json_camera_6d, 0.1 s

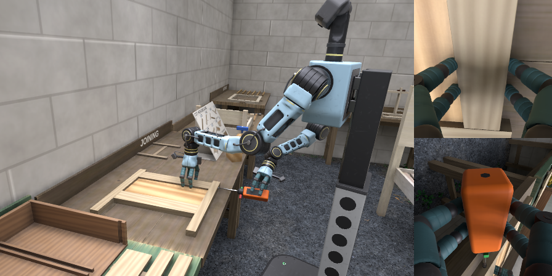R 214 244 1180, -46 74 -49, -12 -59 -80, 34, tips 18 -23 129, 19 27 131, -19 28 131, -19 -23 129. L -80 199 1234, -6 97 24, 26 -22 94, 52, tips 19 33 130, 19 -36 131, -19 -36 131, -19 33 131. Base. Camera 1376, 4 -95 -31
{"right": {"position": [0.214, 0.244, 1.180], "rotation": [0.882, 0.309, -0.356, -0.115, -0.592, -0.798], "gripper": 0.034, "thumb": [0.018, -0.023, 0.129], "index": [0.019, 0.027, 0.131], "middle": [-0.019, 0.028, 0.131], "ring": [-0.019, -0.023, 0.129]}, "left": {"position": [-0.080, 0.199, 1.234], "rotation": [-0.963, -0.123, 0.240, 0.262, -0.216, 0.940], "gripper": 0.052, "thumb": [0.019, 0.033, 0.130], "index": [0.019, -0.036, 0.131], "middle": [-0.019, -0.036, 0.131], "ring": [-0.019, 0.033, 0.131]}, "base": [0.000, 0.000, 0.000]}

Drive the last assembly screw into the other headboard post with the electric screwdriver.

{"right": {"position": [0.209, 0.240, 1.180], "rotation": [0.877, 0.308, -0.368, -0.113, -0.613, -0.782], "gripper": 0.019, "thumb": [0.018, 0.015, 0.106], "index": [0.020, -0.029, 0.085], "middle": [-0.018, -0.029, 0.085], "ring": [-0.018, 0.028, 0.089]}, "left": {"position": [-0.075, 0.204, 1.235], "rotation": [-0.963, -0.120, 0.241, 0.264, -0.248, 0.932], "gripper": 0.037, "thumb": [0.019, -0.010, 0.110], "index": [0.019, 0.025, 0.090], "middle": [-0.019, 0.025, 0.091], "ring": [-0.019, -0.026, 0.090]}, "base": [0.000, 0.000, 0.000]}
